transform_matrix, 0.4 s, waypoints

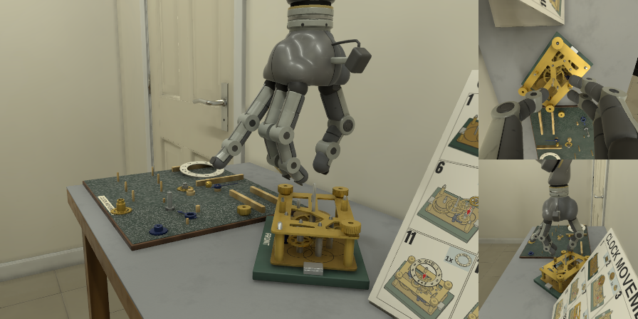R 605 10 139, 1 0 -100, -100 2 -1, 34, tips 0 -30 176, 30 28 178, 0 27 178, -30 118 163. Base. Camera 267 -438 267, 45 86 -22, 89 -46 1
matrix: -0.022 -1.000 0.005 0.605 -1.000 0.022 -0.001 0.010 0.001 -0.005 -1.000 0.139; gripper: 0.034; thumb: 0.000 -0.030 0.176; index: 0.030 0.028 0.178; middle: 0.000 0.027 0.178; ring: -0.030 0.118 0.163
base: 0.000 0.000 0.000

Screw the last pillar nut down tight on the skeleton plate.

matrix: 0.417 -0.909 -0.002 0.597 -0.909 -0.417 -0.001 0.079 0.000 0.002 -1.000 0.124; thumb: 0.000 -0.031 0.176; middle: 0.000 0.027 0.179; ring: -0.030 0.124 0.156
